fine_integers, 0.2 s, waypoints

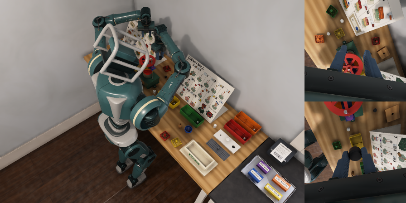R 427 140 341, 0 0 -100, 100 0 0, 27. L 484 354 363, 16 20 -97, 78 -62 0, 37. Base. Camera -339 -732 1371, 38 47 -79, 78 -63 0
42655,13977,34136,-22264,-22163,-36,2693,48360,35445,36338,-27109,-13075,-3476,3734,0,0,0

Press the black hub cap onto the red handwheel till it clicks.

42601,14112,34130,-22276,-22185,-9,0,48317,35584,36306,-27126,-13084,-3472,3734,-62,2359,0
